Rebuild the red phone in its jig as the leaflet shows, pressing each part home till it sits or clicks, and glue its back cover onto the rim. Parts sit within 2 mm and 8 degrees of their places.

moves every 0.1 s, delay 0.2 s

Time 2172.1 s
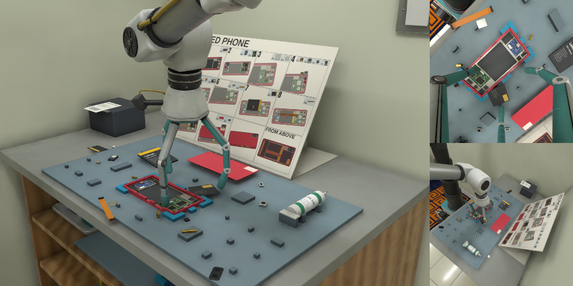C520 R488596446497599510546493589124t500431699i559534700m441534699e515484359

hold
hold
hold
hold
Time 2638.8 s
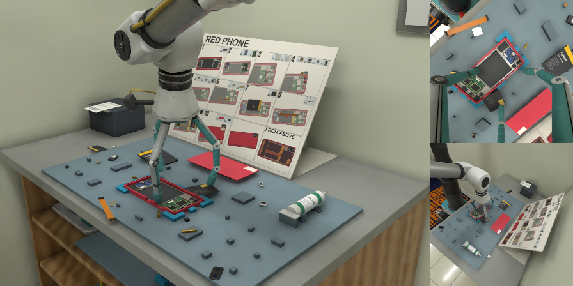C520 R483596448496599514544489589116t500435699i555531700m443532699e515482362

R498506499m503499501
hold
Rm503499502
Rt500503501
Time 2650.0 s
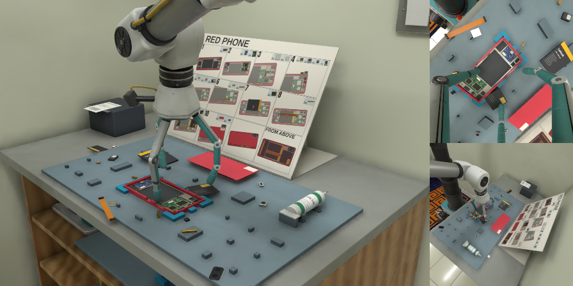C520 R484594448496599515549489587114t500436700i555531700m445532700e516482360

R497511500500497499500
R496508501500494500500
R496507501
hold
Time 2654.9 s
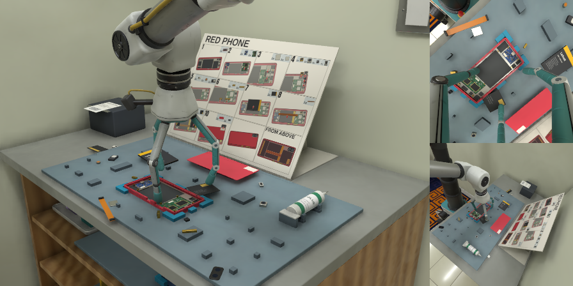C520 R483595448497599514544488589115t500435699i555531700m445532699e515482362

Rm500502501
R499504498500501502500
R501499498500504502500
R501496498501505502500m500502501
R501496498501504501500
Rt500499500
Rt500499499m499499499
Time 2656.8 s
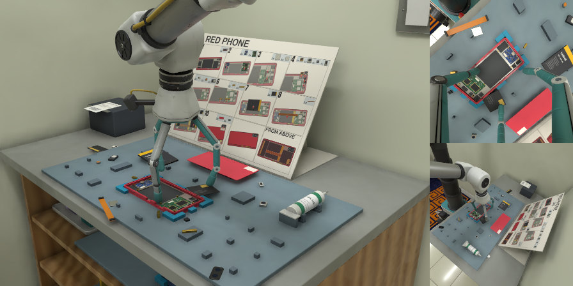C520 R483596449496599514544490589115t500436699i555531700m444532699e515482361

hold
Rt500501501m501501501
hold
hold
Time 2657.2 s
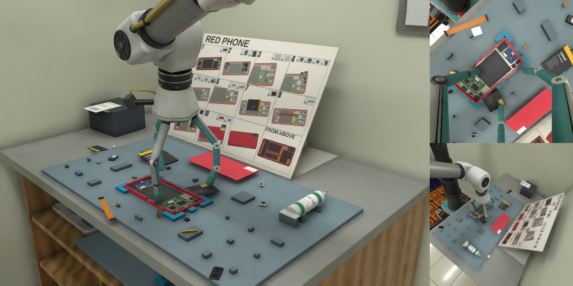C520 R483595449496599514544489589116t500435699i555531700m444531699e515482362

hold
Rm501502501
hold
Rm502502502
Rt500502500
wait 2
R498507499501499502500
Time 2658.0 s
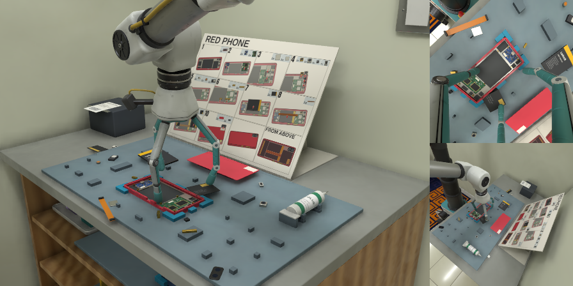C520 R483595449497599514544489589115t500435700i555531700m444532699e515482362

hold
R500502498501502502500
R501497497501505502500m502502501
R501496497
R499496498501503501500
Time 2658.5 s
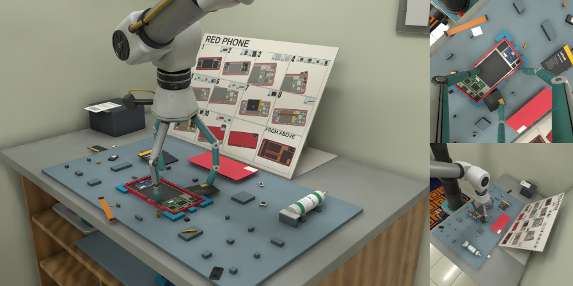C520 R484595448497599514545489588115t500436700i555531700m445533700e515482361

Rt500499500m499499499
Rm498499499
Rm498499499
hold
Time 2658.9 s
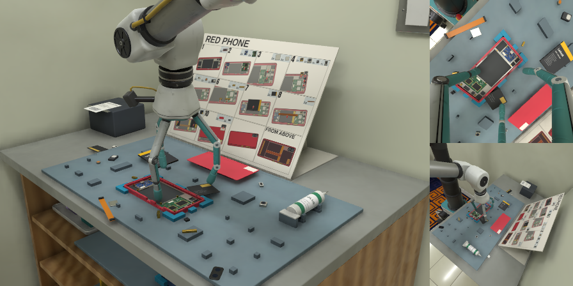C520 R484594448496599515549488587114t500437700i555531700m445533700e516482359

R499503499
R498508499e499501506
R498511500500498499500
R496509501500495500500
R496507501499494500500
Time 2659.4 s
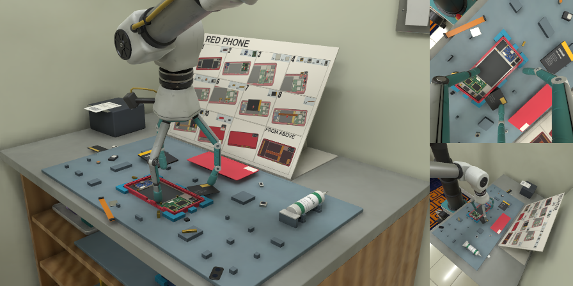C520 R484595448496599515549488587115t500436700i555531700m444532699e516482359

hold
hold
R498506499
Rm501500501
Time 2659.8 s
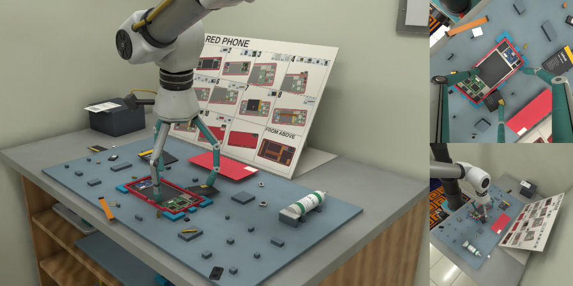C520 R483596448495599513544490589116t500436699i555531700m444532699e515482362

hold
hold
Rm502501501
hold
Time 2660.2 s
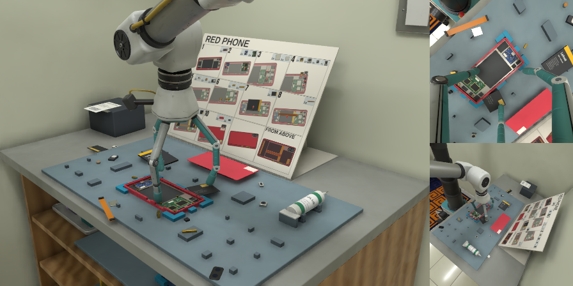C520 R483595449496599514544489589116t500435699i555531700m444532699e515482362

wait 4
Rt500502500m502501502
hold
hold
R499507499501499502500
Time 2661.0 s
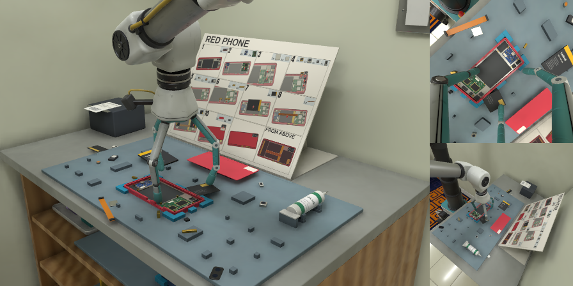C520 R483595449497599514544489589116t500435699i555531700m444532699e515482362

Rm503501501
R500504498501501502500t500502501
R501499497501504502500
R501496497501505502500
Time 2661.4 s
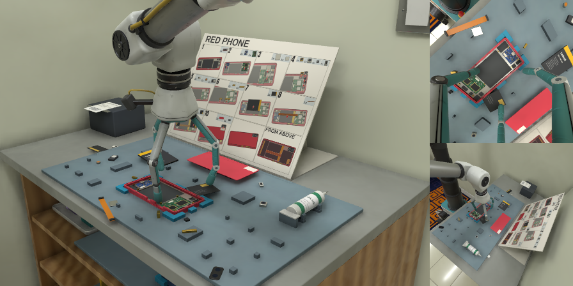C520 R483595448497599514544489589115t500436699i555531700m444532700e515482362

hold
R498497499500502501500t500499500m499500500
Rm498499499
hold
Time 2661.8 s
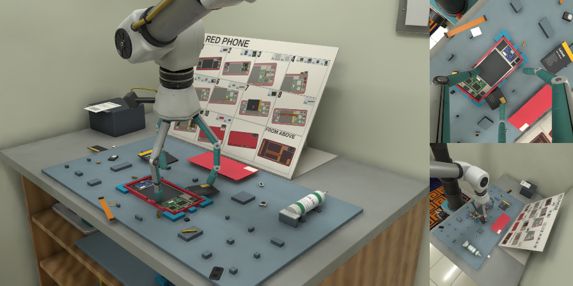C520 R484594448496599515548489587113t500437700i555531700m447533700e516482360

hold
R499505499501500499500m499500500
R498509499501499499500
R497510499500497499500
R496508501500494500500
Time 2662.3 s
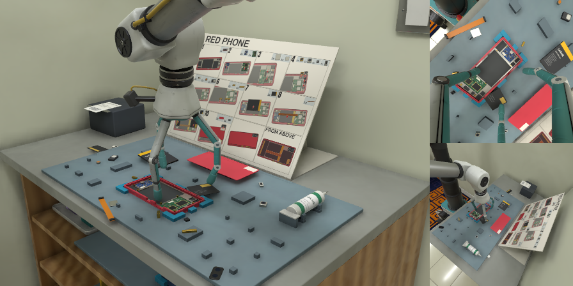C520 R484594448496599515549489587114t500437700i555531700m445532700e516482360

R496507501t500499500
hold
Rt500499500
hold
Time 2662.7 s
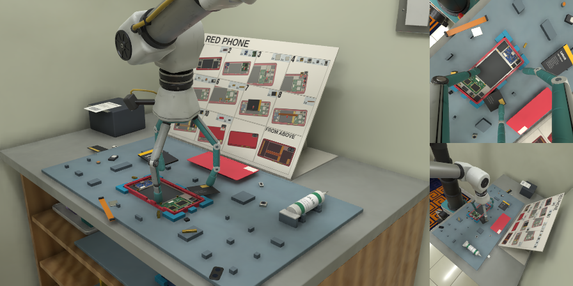C520 R483596448495599514545490589115t500436699i555531700m445532700e515482361

hold
hold
hold
hold
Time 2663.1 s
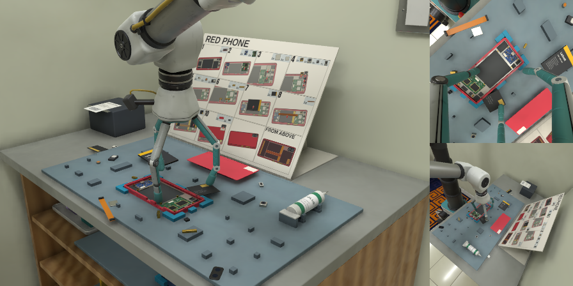C520 R483595449496599514544489589115t500436699i555531700m444532699e515482361

hold
hold
Rm501501501
hold
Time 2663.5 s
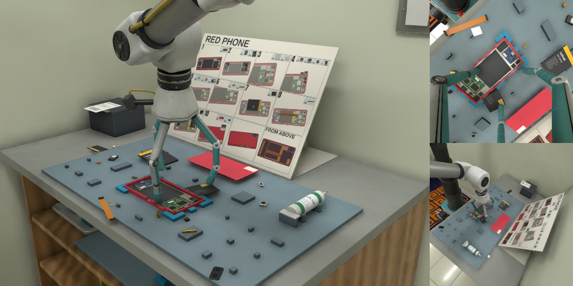C520 R483595449497599515544488589115t500435699i555531700m444532699e515482361

Rt500501501
Rm501502501
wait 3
Rm500501502
R500502498500502501500
R501497497500505501500
R501496497m500501501
R500496498501503501500
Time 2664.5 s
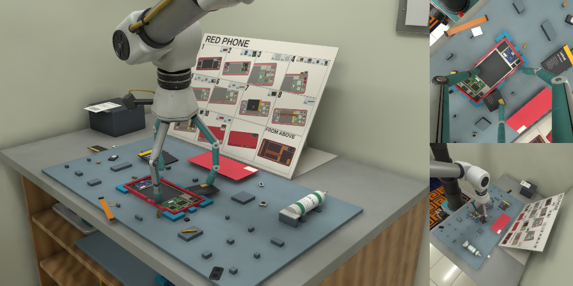C520 R484595448497599514545489589114t500436700i555531700m445533700e515482361

Rt500500499m499499499
hold
hold
R498501499
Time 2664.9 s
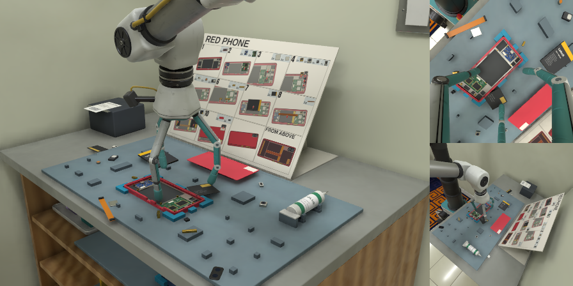C520 R484594448496599515548489587115t500436699i555531700m445532700e516482360

R498503499
R498508499
R497510500500499499500
R496510501500496500500
R495507501500494500500e500499508
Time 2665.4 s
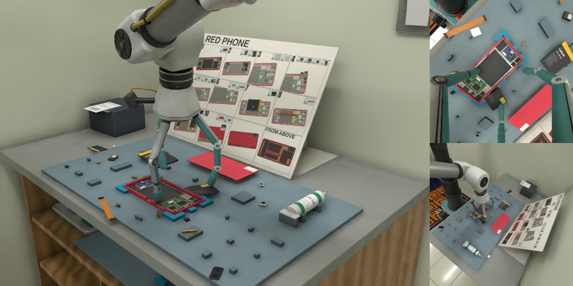C520 R484595448496599515548489587115t500436699i555531700m444532700e515482360

Rm501500500
Rt500499501
R498506499
Rt500500501
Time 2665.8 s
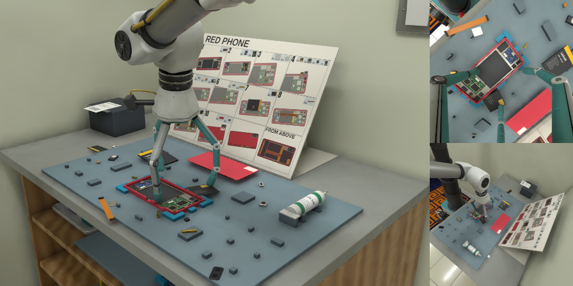C520 R483596448496599514544489589116t500436699i555531700m443531699e515482362

Rt500500501m503501500
hold
Rm504501501
Rm504501501
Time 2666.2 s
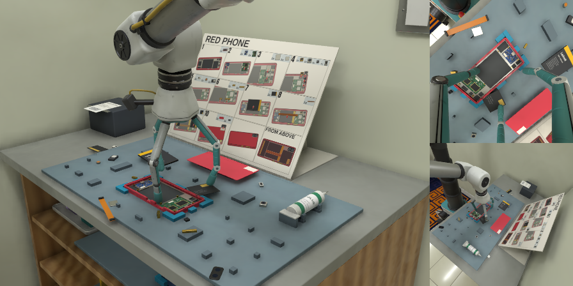C520 R483595448496599514544489589116t500436699i555531700m443531699e515482362

hold
Rm505502502
hold
hold
Rm505502502
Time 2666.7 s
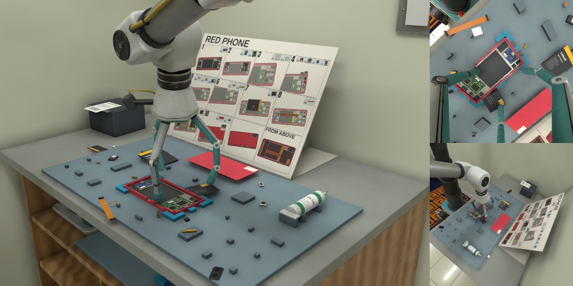C520 R483595448497599514544489589116t500436700i555531700m443531699e515482362

Rm506502502
hold
Rt500501500
hold
R499505498501501502500
R500499498501503502500m506503501
R501496497501505502500m506502501
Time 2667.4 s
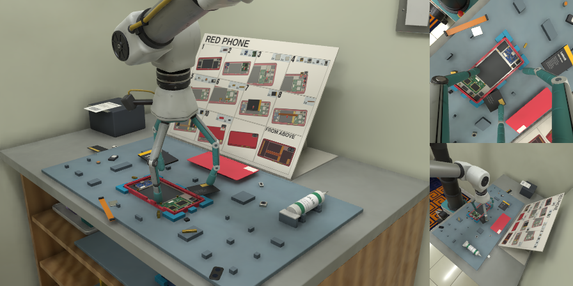C520 R483595448498599514544488589116t500436699i555531700m443532700e515482362

R500496498
Rm500499500
Rm496498499
hold
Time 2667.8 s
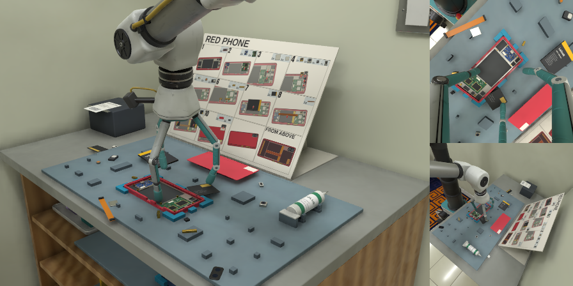C520 R484594448497599515549489587113t500436700i555531700m449534701e516482360

Rt500499500m497499499
hold
R498505499
R498509500500499499500
R497511500500497499500
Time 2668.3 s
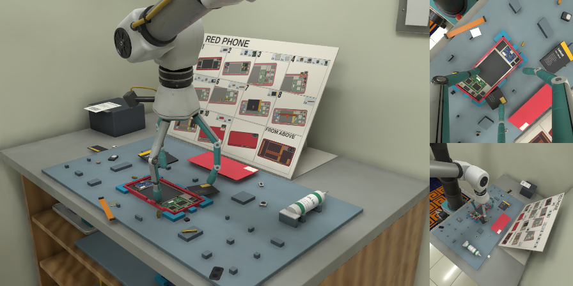C520 R484594448496599515549489587115t500436700i555531700m445532700e516481360

R496508501500494500500
Rt500501500
R497507500500496500500
hold
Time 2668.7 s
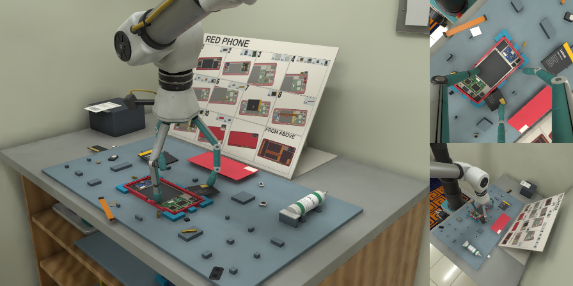C520 R484595448496599514546489588115t500436699i555531700m445532700e515482361

hold
R499506499501500500500
Rt500501501
Rm501501501
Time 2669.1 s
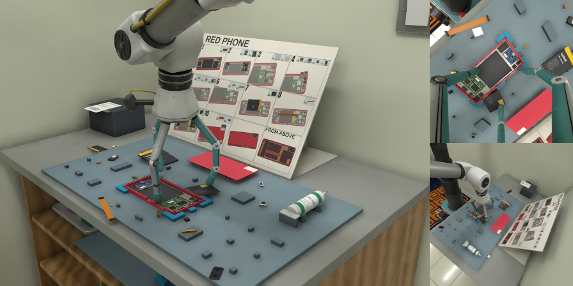C520 R483596448496599514543490590115t500436699i555531700m444532699e515482362

hold
hold
hold
Rm501502502
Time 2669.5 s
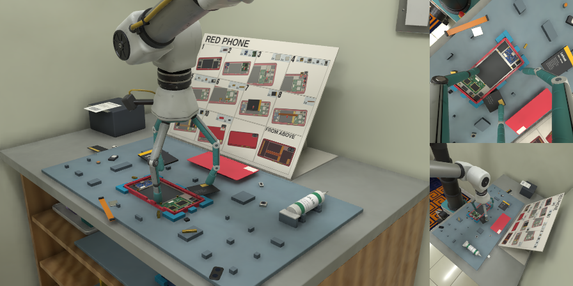C520 R483595449497599514544489589116t500435700i555531700m444531699e515482362

Rt500502501
hold
Rt500503500
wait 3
R499506499501500502500m500502501
R500502498501503502500
R501497497501505502500
R501496497501505501500m499502501
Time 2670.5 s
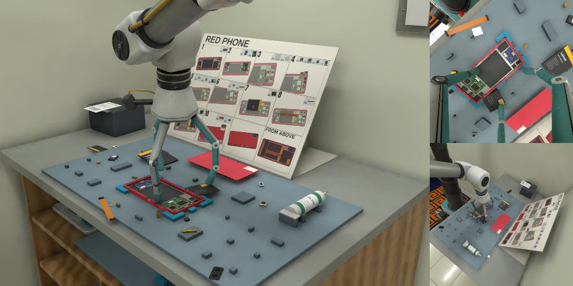C520 R483595448497599514544489589115t500436699i555531700m445532700e515482362

hold
R498498499t500499500m499499500
Rt500498500m500498499
hold
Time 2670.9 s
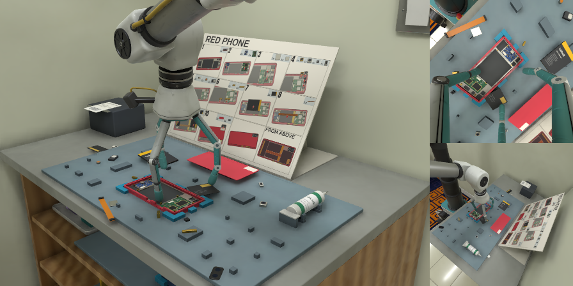C520 R484594448497599515548489587114t500438700i555531700m444534701e516482360

hold
R498505500
R498509500
R497510500500497500500
R496508501500494500500
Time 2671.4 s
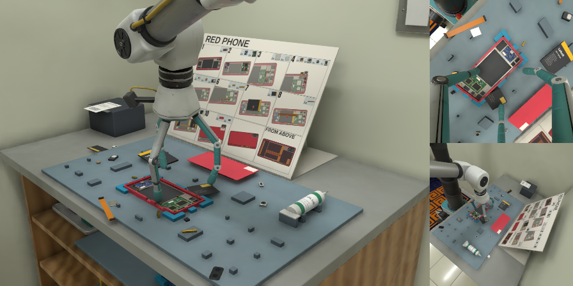C520 R484595448497599515548488587115t500436700i555531700m445532700e516482359

hold
R497506500500497500500
hold
R498506499
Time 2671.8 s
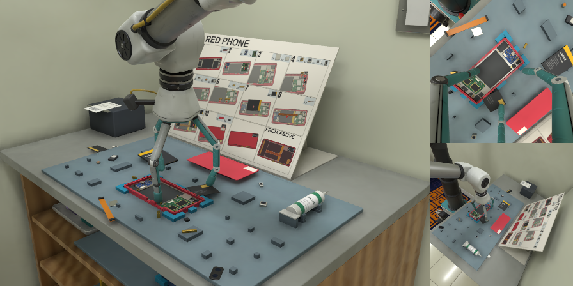C520 R483596448495599514544490589115t500436699i555531700m444532700e515482361

hold
hold
hold
hold
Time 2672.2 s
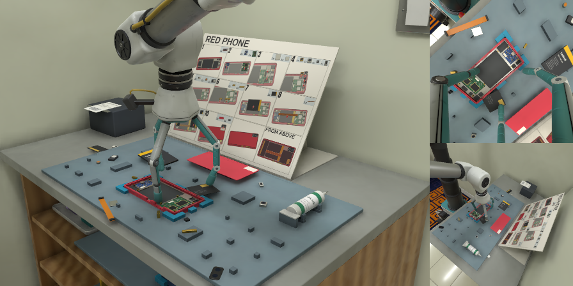C520 R483595449496599514544489589115t500435699i555531700m444532699e515482362

Rm501501501
R498507498t500501500
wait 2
Rt500501501
Rt500502501m501501502
